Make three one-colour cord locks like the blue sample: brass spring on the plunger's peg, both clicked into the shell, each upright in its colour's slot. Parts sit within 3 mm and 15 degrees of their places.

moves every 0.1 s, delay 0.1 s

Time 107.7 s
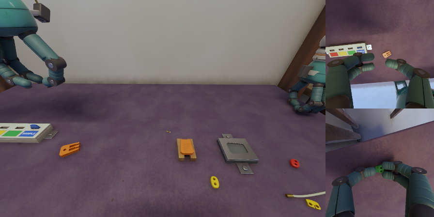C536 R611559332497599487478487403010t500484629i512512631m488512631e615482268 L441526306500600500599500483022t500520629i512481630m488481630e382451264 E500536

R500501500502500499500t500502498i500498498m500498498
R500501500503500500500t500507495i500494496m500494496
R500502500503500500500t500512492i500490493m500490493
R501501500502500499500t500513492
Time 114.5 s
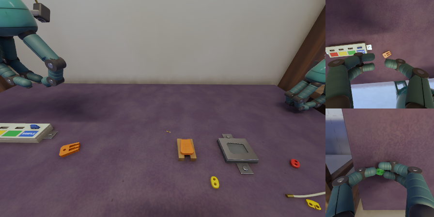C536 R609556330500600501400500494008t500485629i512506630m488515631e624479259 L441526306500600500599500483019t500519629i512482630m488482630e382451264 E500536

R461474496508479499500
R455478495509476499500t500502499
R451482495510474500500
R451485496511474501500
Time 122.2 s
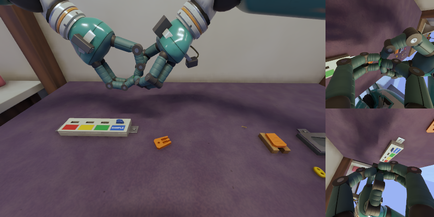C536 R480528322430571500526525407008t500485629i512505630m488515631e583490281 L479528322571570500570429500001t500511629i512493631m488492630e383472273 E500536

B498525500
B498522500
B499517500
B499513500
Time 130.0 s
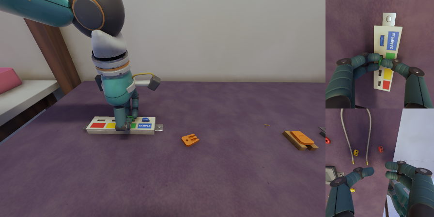C536 R626551254500600500511500401022t500480629i512519631m488519630e638435209 L480557309500598518499518402001t500511629i512493631m488493630e413476279 E500536

Lt500502500i500498500m500498500
Lt500503500i500496500m500496500
Lt500505500i500495500m500495500
Lt500508501i500492500m500493500
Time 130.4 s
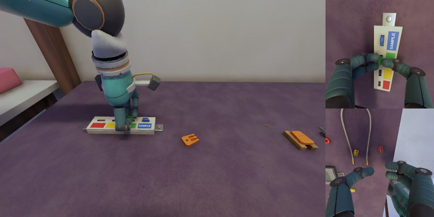C536 R626551254500600500511500401022t500480629i512519631m488519630e638435209 L480557309500598518499518402005t500513629i512490631m488490630e413476279 E500536

Lt500508501m500494500
Lt500507501
Lt500505501
Lt500504501
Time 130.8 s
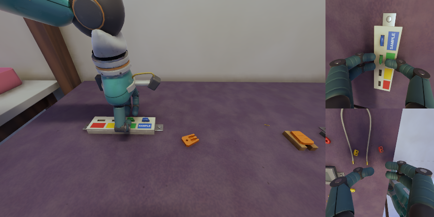C536 R626551254500600500511500401022t500480629i512519631m488519630e638435209 L480557309500598518499518402019t500520629i512484631m488484630e413475279 E500536

hold
L500500500
L500495499t500502502
L500489498t500501502
L498481498501497500500t500497500
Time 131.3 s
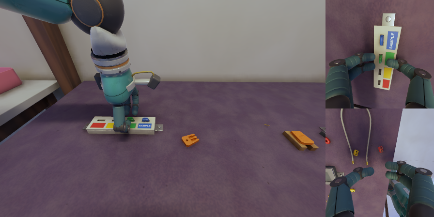C536 R626551254500600500511500401022t500480629i512519631m488519630e638435209 L480555309500598518499518402022t500522630i512483631m488484630e413475279 E500536

L495475498500494499500t500496499
L486469497499485498500
L476465496499475497500
L467466494498466497500t500499500
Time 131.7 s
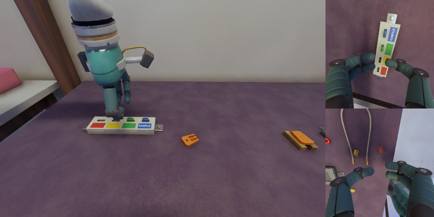C536 R626551254500600500511500401022t500480629i512519631m488519630e638435208 L476544308499598518515518403019t500519629i512483631m488484630e409469278 E500536

L463469493497460496500
L460474493496457496500
L459479493494456496500
L459484493493456495500e472486475
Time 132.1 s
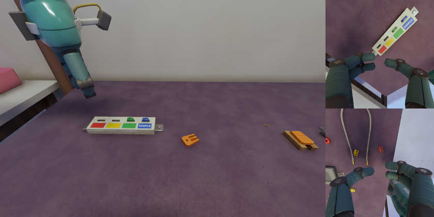C536 R626551254500600500511500401022t500480629i512519631m488519630e638435209 L460531304497599512568511428018t500519630i512483631m488484630e396462270 E500536

L459488493493456496500
L467496494494465497500
L477505496495475498500
L488506498497486499500
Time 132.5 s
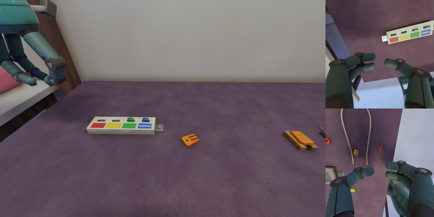C536 R626551254500600500511500401022t500480629i512519631m488519630e638435209 L444528301500600502597501476018t500518630i512483631m488483630e385458259 E500536

hold
L499500500
L500500500
hold
R501496500500506500500
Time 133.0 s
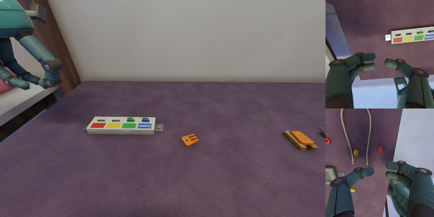C536 R626551254500600500511500401022t500480629i512519631m488519630e638435208 L442529301500600500599500484018t500518630i512483631m488483630e383458257 E500536

R502491501500515500500
R505492501500528500500
R506497501500540500500
R508502501500547500500
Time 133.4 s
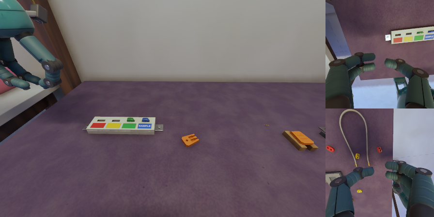C536 R627549254500600500488500401022t500480629i512519631m488519630e637433208 L442529300500600500599500484018t500518630i512483631m488483630e383458257 E500536

R508506501500548500500
R508509502500548500500
R507512502500548500500
R507515502500546500500
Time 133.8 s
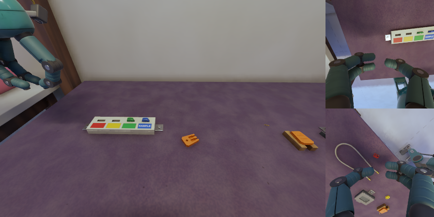C536 R630551255500600500427500432022t500480629i512519631m488519630e638435209 L442529301500600500599500484018t500518630i512483631m488484630e383458257 E500536

R507518501500544500500
R505518500500533500500
R503515500500519500500
R501509501500508500500
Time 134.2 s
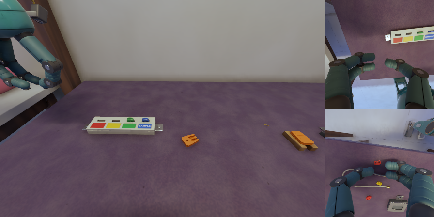C536 R633558255500600500401500486022t500480629i512519631m488519630e640441211 L442529301500600500599500484018t500518630i512483631m488483630e383458257 E500536

hold
R500500500
R500500499500500500500
hold
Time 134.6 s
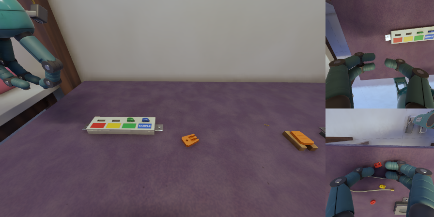C536 R633560256500600500400500493022t500480629i512519631m488519630e641443211 L442529301500600500599500484018t500518630i512483631m488483630e383458257 E500536

R501500501
R502500502500499500500
R501501501
R500504500
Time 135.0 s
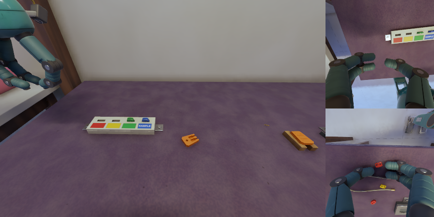C536 R634561256500600500400500493022t500480629i512519631m488519630e641443211 L442529301500600500599500484018t500518630i512483631m488484630e383458257 E500536

R500506500
R500506500
R500506500
R500500500
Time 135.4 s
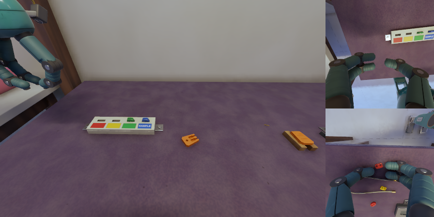C536 R634562256500600500400500493022t500480629i512519630m488519630e641444212 L442529301500600500599500484018t500518630i512483631m488483630e383458257 E500536

Rm500500501
hold
hold
hold
hold
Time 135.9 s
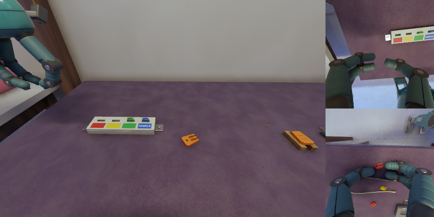C536 R634562256500600500400500493022t500480629i512519630m488519630e641444211 L442529300500600500599500484018t500518630i512483631m488483630e383458257 E500536

Rt500505500i500495500m500495500
hold
R500500499m500495500
Rt500503500i500495500m500495500
R500501499t500503500i500495500m500495500
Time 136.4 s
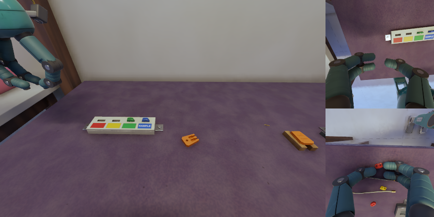C536 R634562256500600500400500493013t500484629i512515630m488515630e641444211 L442529301500600500599500484018t500518630i512483631m488483630e383458257 E500536

R500501500
Rt500499500i500499500m500501500
Rt500501499i500498499m500500499
Rt500502498m500499499
Rt500503499i500497499m500497499
